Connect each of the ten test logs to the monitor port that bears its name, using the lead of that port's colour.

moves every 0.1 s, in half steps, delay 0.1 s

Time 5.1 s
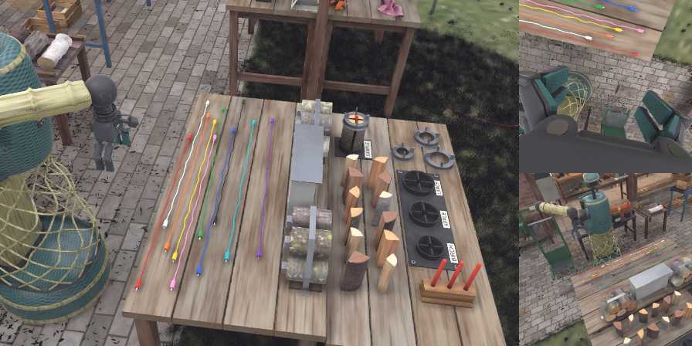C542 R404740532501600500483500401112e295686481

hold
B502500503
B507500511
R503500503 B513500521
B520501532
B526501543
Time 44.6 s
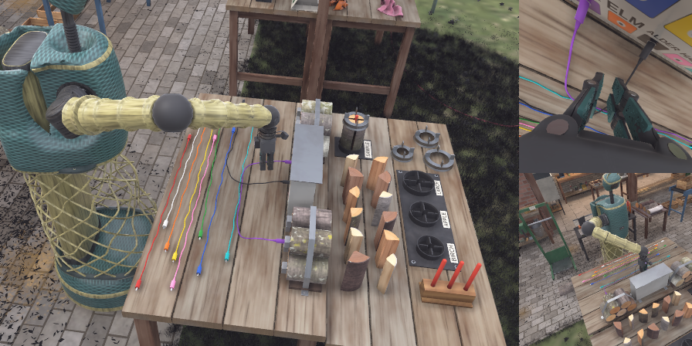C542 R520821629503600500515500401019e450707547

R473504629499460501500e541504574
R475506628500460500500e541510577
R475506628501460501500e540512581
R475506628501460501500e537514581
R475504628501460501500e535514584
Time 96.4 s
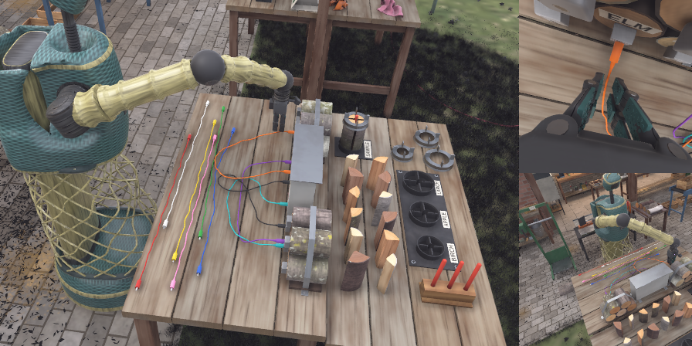C542 R532824694500600500494500400018e465707611

R428480500500442500512
R426496499500436503500
R425504497500436503500e496494462
R423508499500438503500e498498463
R425508497500438500500e497498468
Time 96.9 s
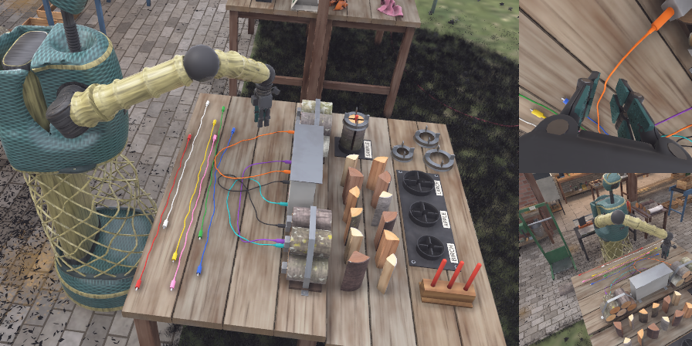C542 R512822693501600500547500412030e463702601

R425506500500438500500e497498470
R425506500500438503500e497500473
R426508499500438503500e500502476
R428516497499438501500e502506480
R435528498500446500500e505514488
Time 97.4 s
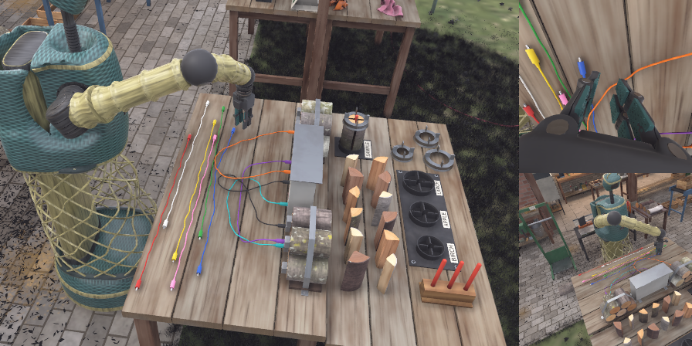C542 R492824692501600500588500453030e462702595

R448542499501458501500e510522495
R470544500500476503500e513524504
R490536499499492501500e510520509
R497520500
R499506501
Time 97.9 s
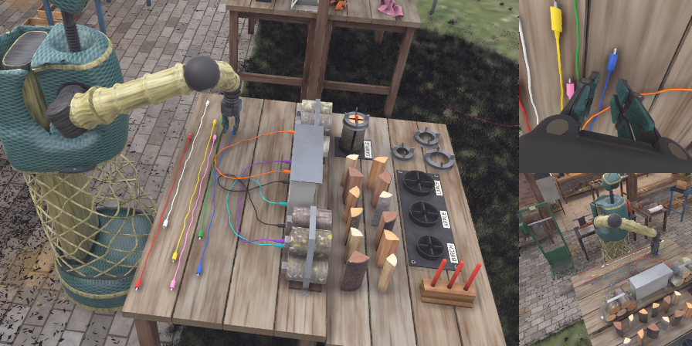C542 R483834692500600500598500478030e464706595

hold
hold
R503514500500494500490
R504526498500490500500
R501530499500492500500
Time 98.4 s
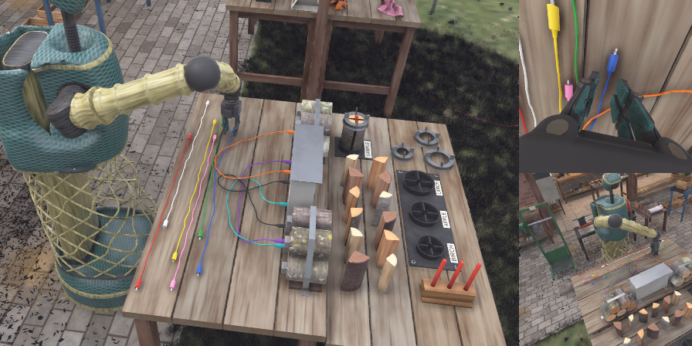C542 R483836692500600499598500480022e465708596

R501524499501496499500
R500518500
R500512500500500500500
R500508500e504510498
hold
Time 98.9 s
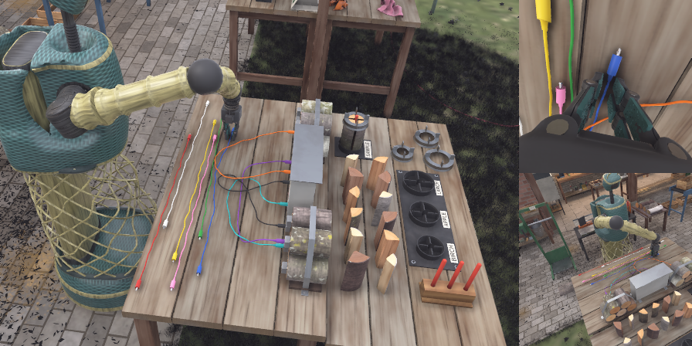C542 R483841692500600500599500483020e466711597

R500504500500500500480
hold
hold
hold
hold
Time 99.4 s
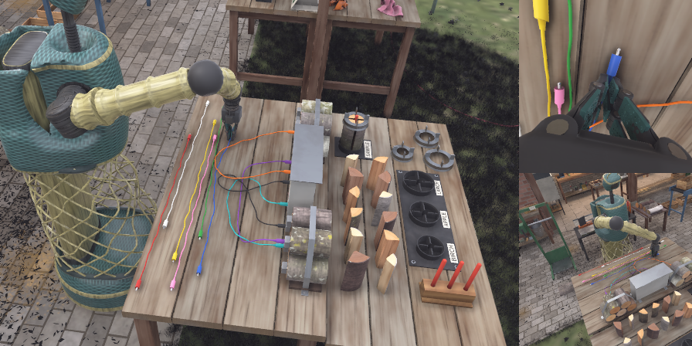C542 R483841692500600500599500483005e466711597

hold
R500484500
R500464500500504500500
R504436498500522500500e481460486
R508420494500540500500e473448482
R525418487500552500500e472448480
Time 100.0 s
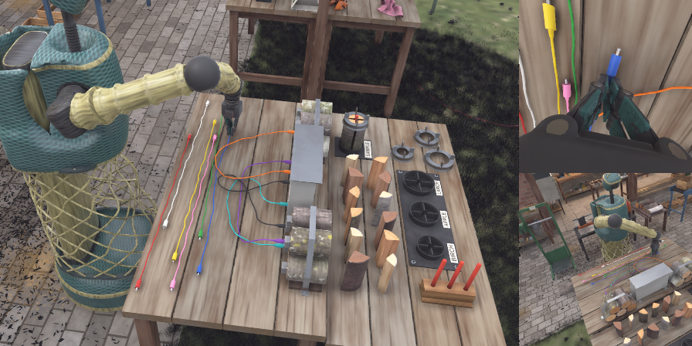C542 R484829691501600500595500468005e462703594

R541428478500560500500e475456477
R559446467499562501500e480468480
R570464461499562501500e486480485
R577480459500562500500e492490488
R580492456499560499500e497498492
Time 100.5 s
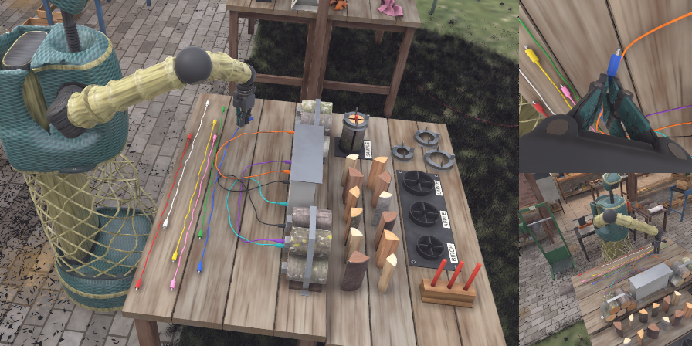C542 R500816683500600500562500421005e458696589

R580502456499560499500e501504499
R580512459499562499500e504508504
R577524462499562499500e511514512
R573534466500560497500e515522516
R561548474500550497500
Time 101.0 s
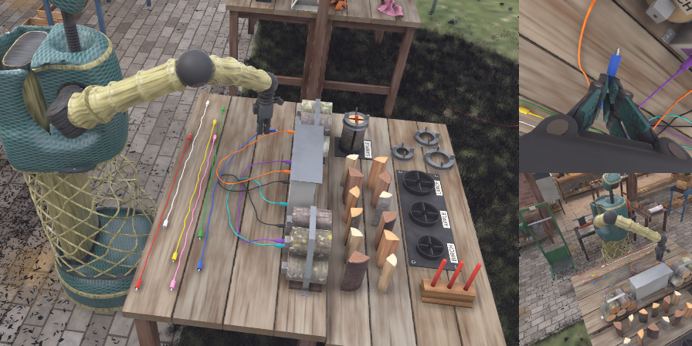C542 R522820672500600500509500400005e460699590

R549558482499538499500
R532552491499522499500
R517534499
R504516498
R500504500
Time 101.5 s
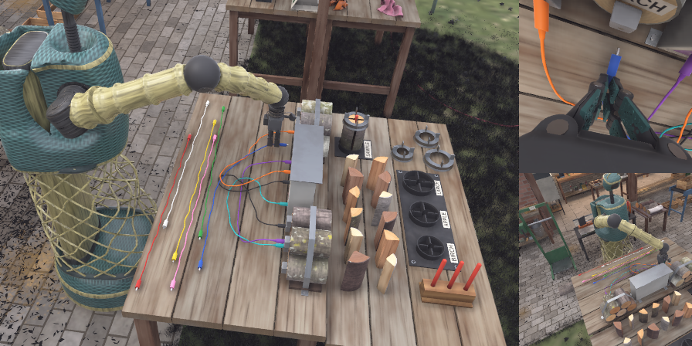C542 R530831669500600499490499400005e464706595

hold
hold
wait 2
R499498501
hold
hold
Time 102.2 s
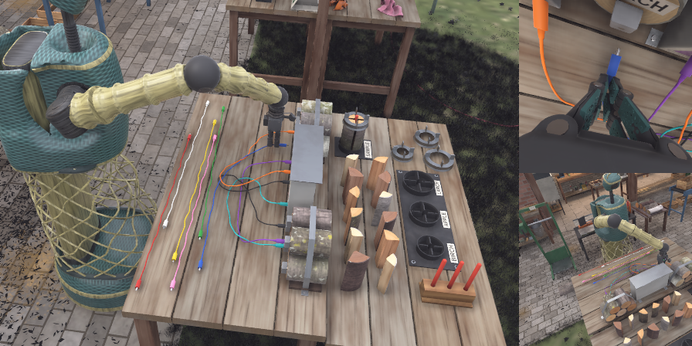C542 R530831670501600499490499400005e464706595

hold
R512498505500504500500
R522498509500506500500
R523500507e507516501
R518500500500502500500e505514497
R517500496
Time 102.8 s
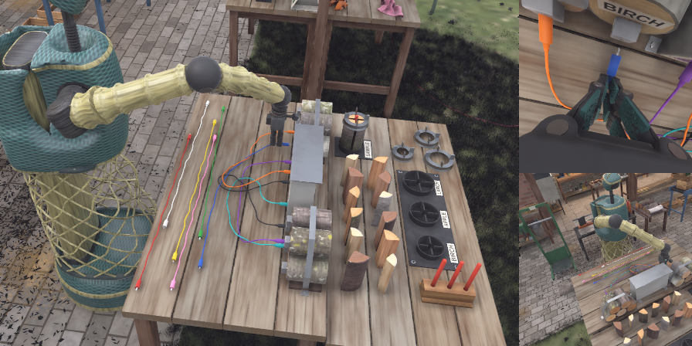C542 R534831671500600499488499401005e465709596

R515498498
R516500501
R517500499
R518500498
R520500496
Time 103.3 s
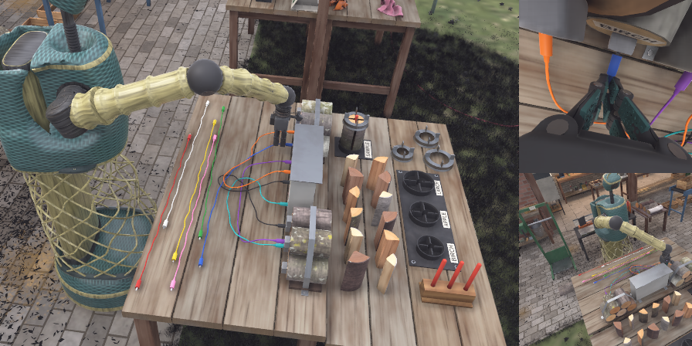C542 R537831671499600499487499401005e466711597

hold
R513498498501500496500
hold
hold
R506500500
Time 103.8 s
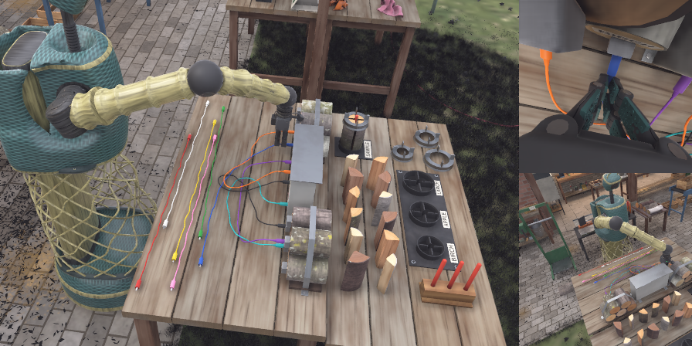C542 R537831671499600500487500401005e466712597

R500500500500500497512
R497498500
hold
hold
hold
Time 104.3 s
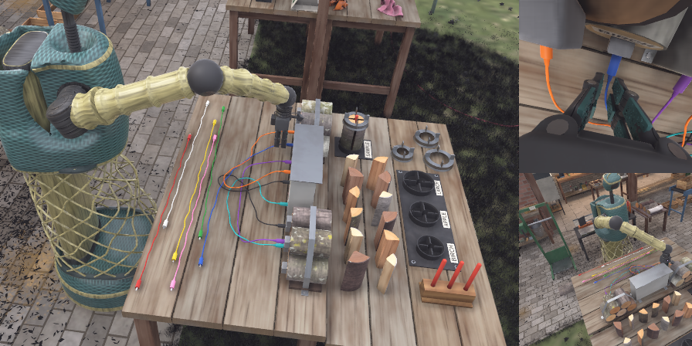C542 R537831671500600500487500401018e466710596

hold
R497498500
R487484502
R476470500500502500500
R459454482500508500500e476452470
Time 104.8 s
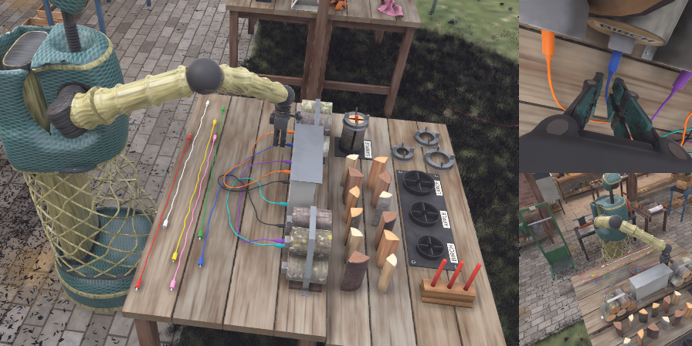C542 R535828671500600500487500401018e464707596

R445448459500514500500e463438451
R439454427500522500500e452432436
R438470402500528500540e449438425
R441482389500532503540e447446421
R445490384500534503540e449454422
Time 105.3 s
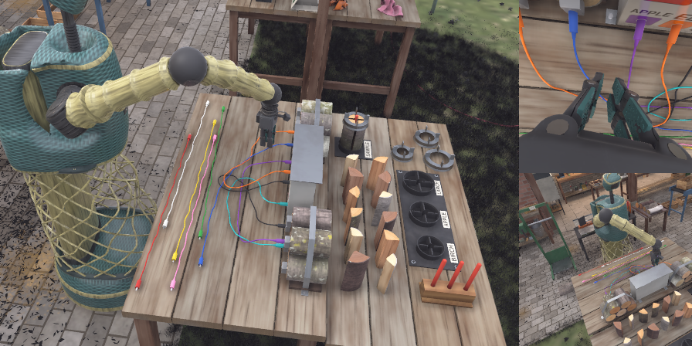C542 R520818650501600500466500406034e452690578

R449494382499534501536e448460424
R448494381499536501500e445464427
R448494381499536501500e442466430
R449494382499534501500e440468433
R449496382499534501500e438472434
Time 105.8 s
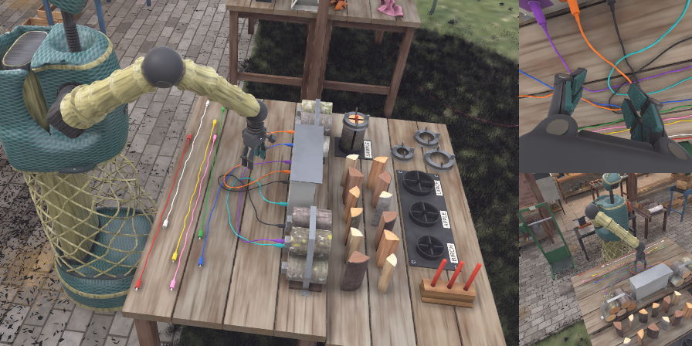C542 R507817617501600500438501422070e437680558

R449496382499534501500e437474436
R449494382499534501500e436476437
R449494382499534501500e433478440
R449494382499534501500e430482443
R449494382499536501500e429484445
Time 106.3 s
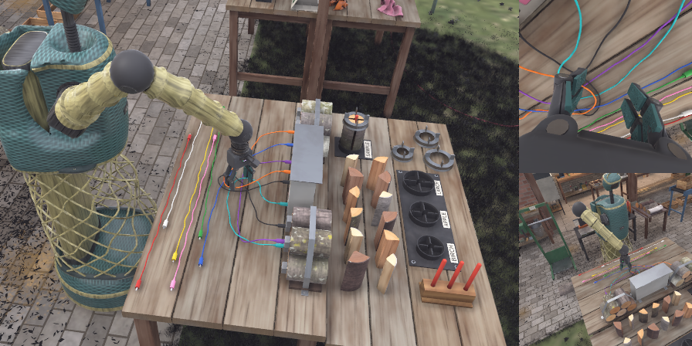C542 R494815585501600500416501445070e419674540

R448496381499536501500e428488446
R451496381499534501500e428490449
R449496382499534501500e428492455
R451494381499534501500e428492457
R451494381499534501500e430494461
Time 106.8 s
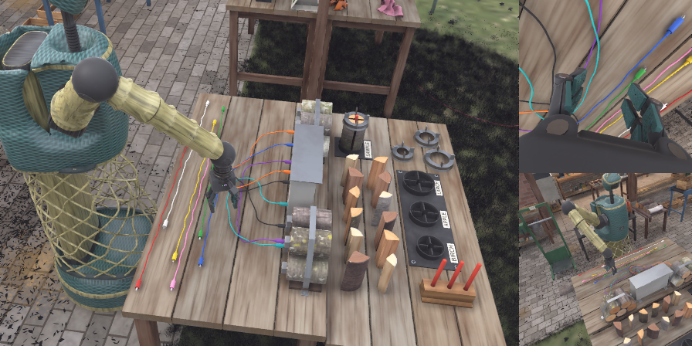C542 R481814553500600501403501475070e399672525

R451496381497534500500e433498464
R451500384496534502500e437500468
R454504389497530503500e447504472
R462518407499524501500e467510476
R472532432497516500500e489514482
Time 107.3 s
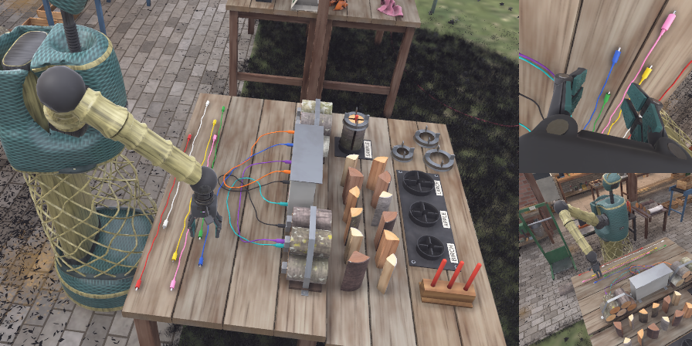C542 R469815523500600501400500503070e383674515

R485538463497510500500
R496534486
R500518497
hold
R499498501
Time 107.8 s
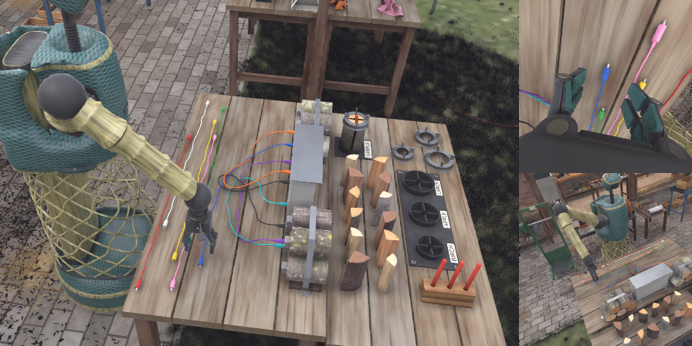C542 R467822518500600500400500507070e385677513

hold
hold
hold
hold
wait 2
R502510515500498500460
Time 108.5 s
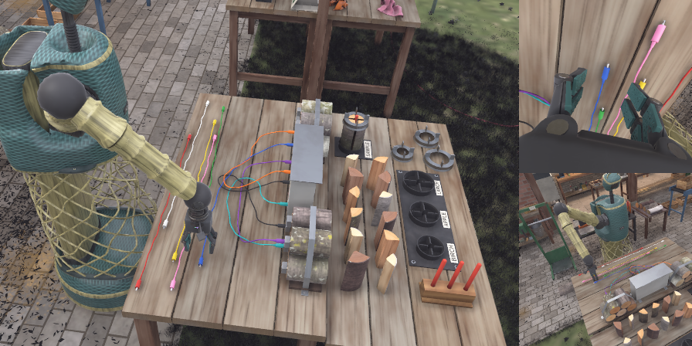C542 R467822518500600500400500507070e385677514

R504524528500496500460
R505540534500496500460e542512508
R505550531500498500471e546518506
R501552523e544520505
R501546514500498500500e538520502
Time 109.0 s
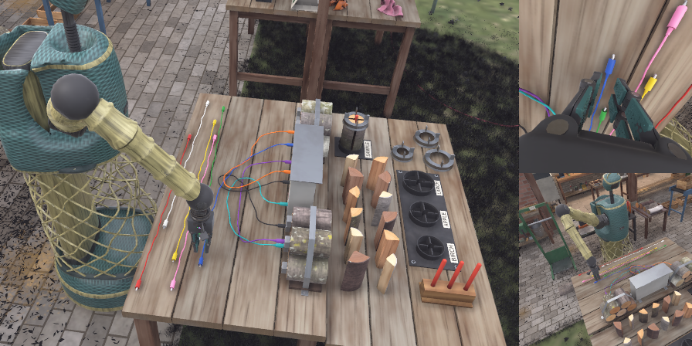C542 R468832525500600500400500505021e396680516

R500534508e527516500
R499524504
R499516501
R500512500
hold
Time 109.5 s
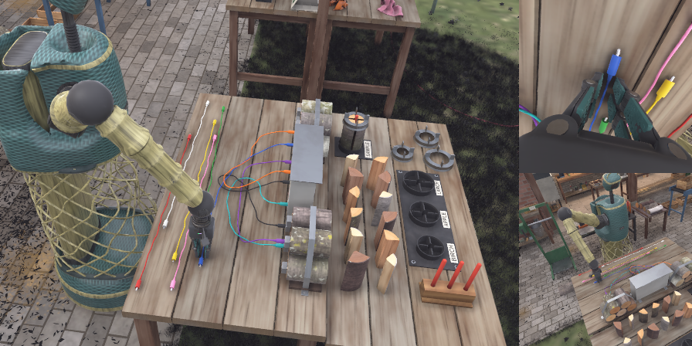C542 R468840526500600500400500504021e402683516

R499502501
R499502501500500500480
hold
hold
hold
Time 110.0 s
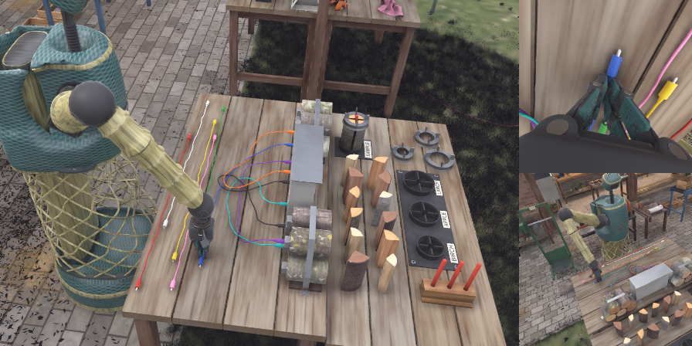C542 R468841526500600500400500504006e402683516

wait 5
R497500500
hold
hold
hold
R500482500500498500500
R500460503500496500500e467484495
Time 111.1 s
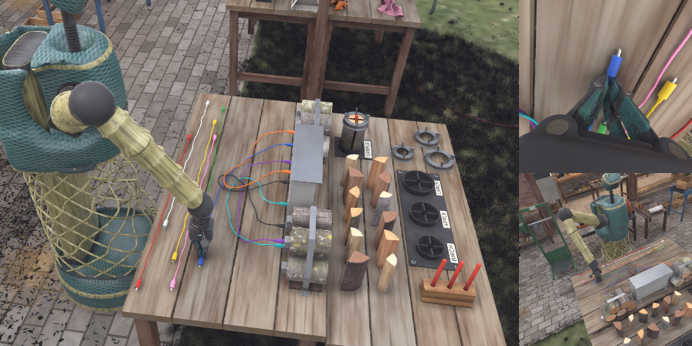C542 R468841526500600500400500504006e401683516

R503430508500486500500e447474493
R508408515500476500500e436468497
R521400537500466500500e448470502
R535408563500460500500e472476510
R549432586500456500500e510486519
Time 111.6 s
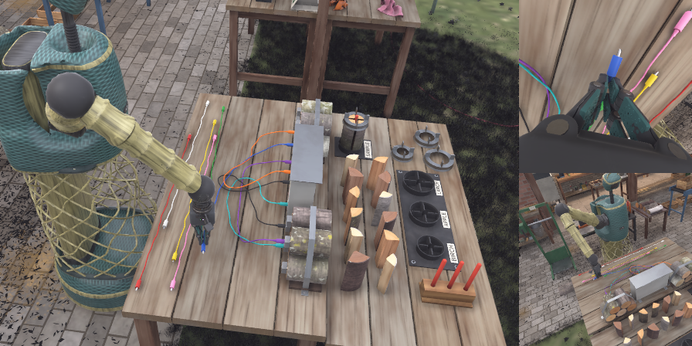C542 R470819532501600500401501483006e388675516

R555458603501456501500e538496523
R560474610501456501500e558502528
R563484613500456500500e567508530
R562490614501456499500e571510534
R562490614501456499500e572512537
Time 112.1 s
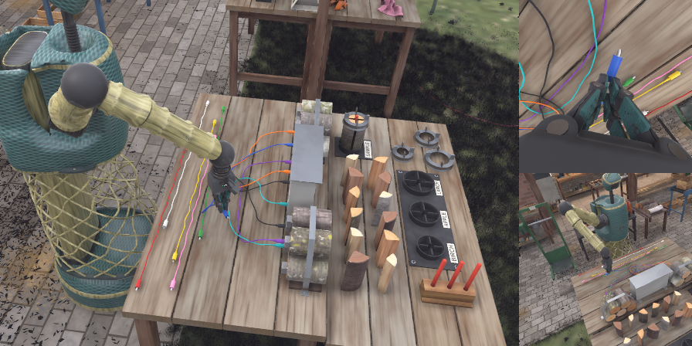C542 R485810560499600499416499445006e403675526

R562490614503456500500
R562490614503456500500
R562490614503456497500e571516547
R562490614501456499500e571520547
R563490613501456499500e571522553
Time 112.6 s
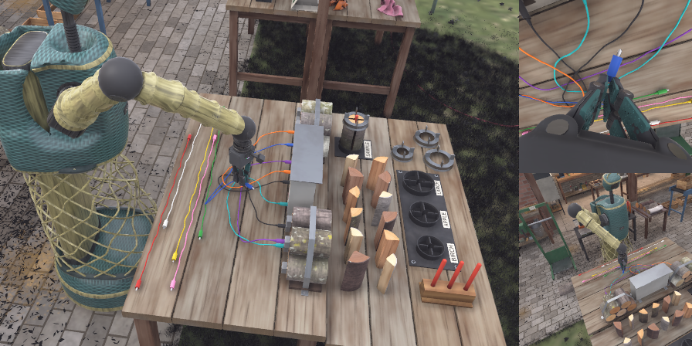C542 R501807591500600499446499416006e423678539

R563492613501456499500e570524557
R566496612503456500500e570530560
R567502605503460500500e569534561
R564514587501468499500e564538554
R557526562501476499500
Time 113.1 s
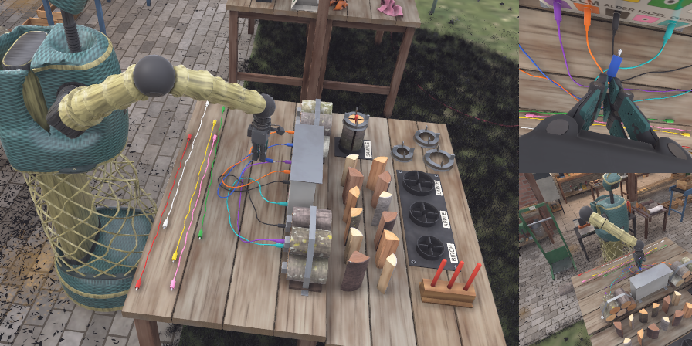C542 R518806620499600499482499402006e441686556

R544530531501486499500
R529528510
R513518501
hold
R500500500
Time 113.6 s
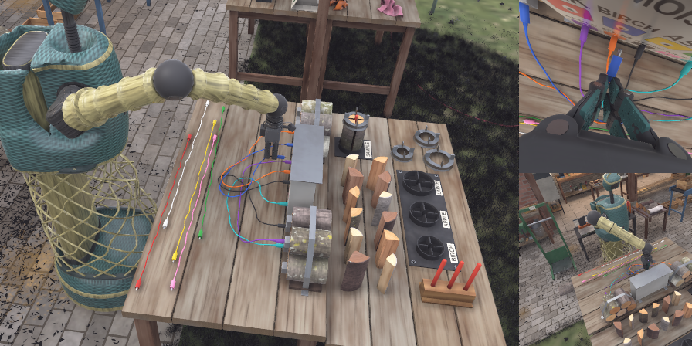C542 R526812627500600500491500400006e447691561

hold
hold
R510500504501494499500
R519498506500490497500
R517498505
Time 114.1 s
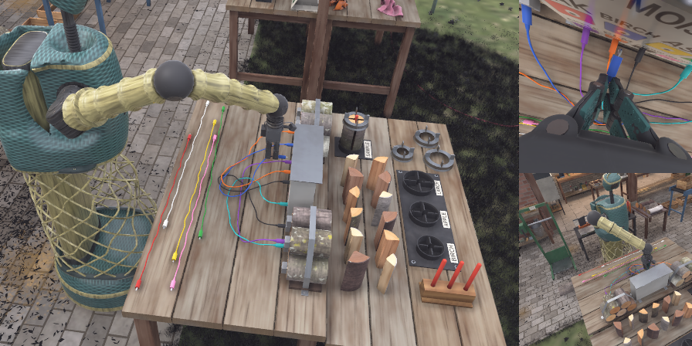C542 R528812627501600500494500400006e448692561

R514498502
R514498499500498500500
R514500499
R514500499
R511500499e505510497
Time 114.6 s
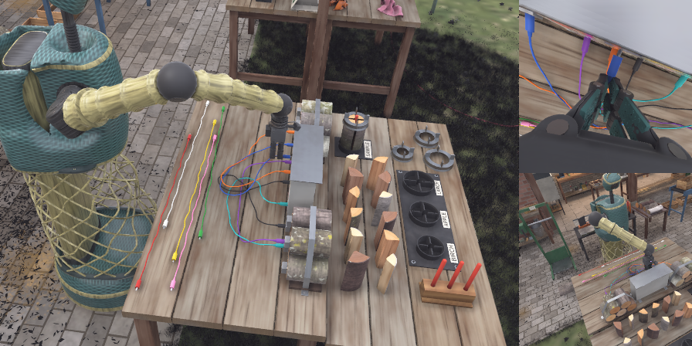C542 R532812627500600500496500400006e450694562

hold
R506500500
hold
hold
R508498500
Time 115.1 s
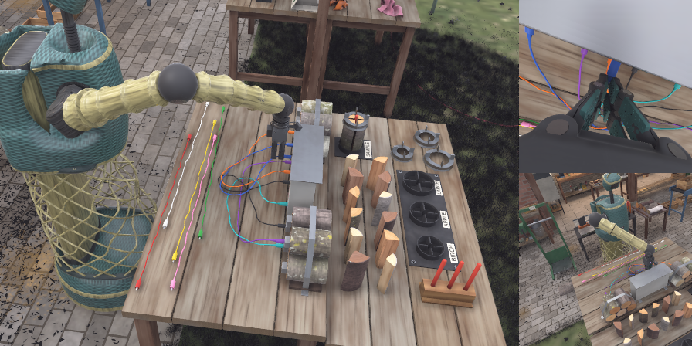C542 R532812627500600500496500400006e450695562

R514498499
R517500499
R517500499
hold
hold
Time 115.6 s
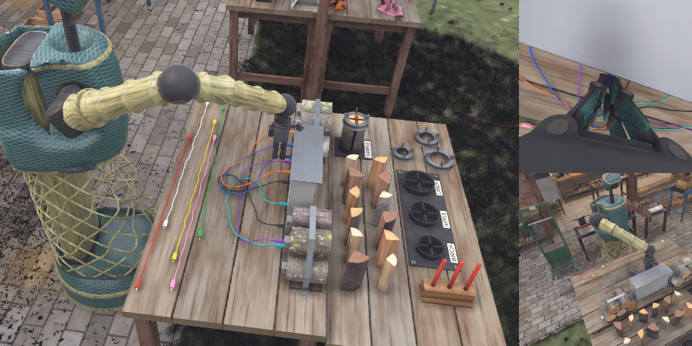C542 R533811627499600500496500400006e451696562

R506500500
R499500501500500497512
R497500500
hold
R499498501
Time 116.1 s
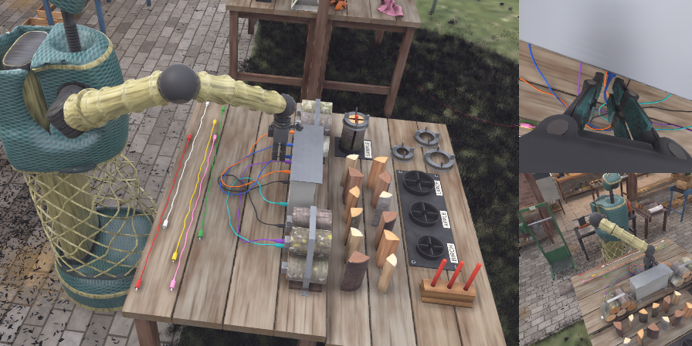C542 R533812627500600500496500400018e450695562

R499498501
hold
R497496500
R487484502500502500500
R476470500
R454460486500508500500e462466471
